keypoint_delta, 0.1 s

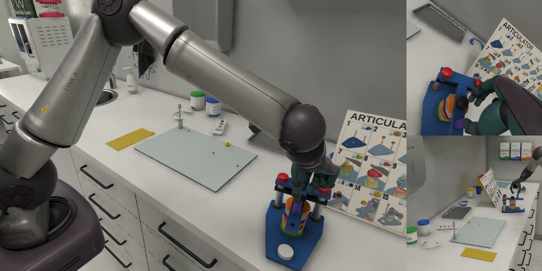R 226 384 431, 0 100 -1, 74 1 67, 31, tips 15 24 124, 24 69 126, 7 69 125, -10 40 66, -21 39 59. Base. Camera 549, 0 48 88, 100 1 0

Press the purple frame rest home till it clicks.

R498510500505501506498500500t503503501i500501500m500500500r500500499l501499499 B500500500
